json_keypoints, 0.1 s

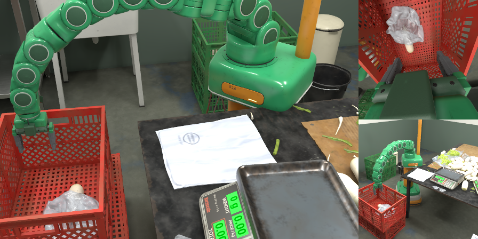R 647 -461 652, 2 0 -100, 68 -73 1, 94. Camera 1250 536 1539, -66 -46 -59, -57 82 -1
{"arm": {"points": [645.2, -460.2, 771.7, 608.3, -419.1, 650.9, 686.2, -502.3, 652.5]}}

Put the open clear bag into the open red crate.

{"arm": {"points": [646.1, -461.2, 811.6, 608.0, -419.7, 691.3, 686.0, -502.9, 691.9]}}
